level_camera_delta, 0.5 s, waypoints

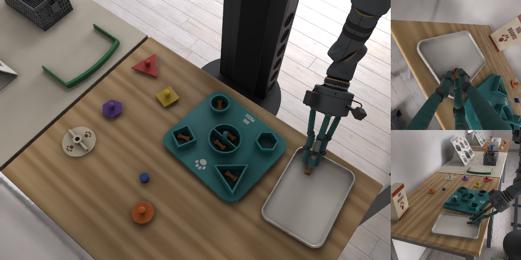R 290 969 422, -25 65 -72, -21 -76 -61, 19. Camera 996, -2 88 47, 100 2 0

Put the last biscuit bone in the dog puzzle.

R487450505507481505481
